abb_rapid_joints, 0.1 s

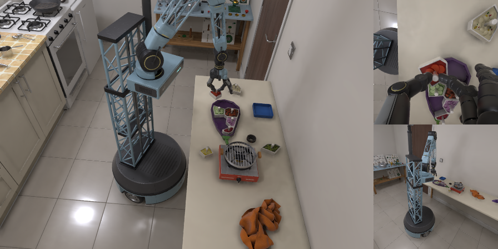R joints -43 31 -4 137 10 9 5, 405 281 134, 4 3 -100, 90 43 5, 9, tips 0 -18 174, 30 100 175, 0 14 176, -30 95 176. Torso joints 606. Base. Camera 732 -1133 1278, -24 65 -72, 92 40 5
MoveAbsJ [-42.6,30.9,-3.6,137.2,9.5,9.1,4.9], vmax, fine, tool0;
g_MoveTo 9.0;
Set_thumb [0.0,-18.1,174.5];
Set_index [30.3,99.5,174.8];
Set_middle [0.0,14.2,176.3];
Set_ring [-30.3,95.2,176.2];
Set_torso [605.8];
Set_base [0.0,0.0,0.0];

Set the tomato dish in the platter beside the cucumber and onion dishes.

MoveAbsJ [-35.1,29.9,-4.5,137.7,10.1,10.1,4.0], vmax, fine, tool0;
g_MoveTo 0.0;
Set_thumb [0.0,-0.5,167.1];
Set_index [30.3,99.2,174.9];
Set_middle [0.0,-13.0,162.9];
Set_ring [-30.3,94.8,176.4];
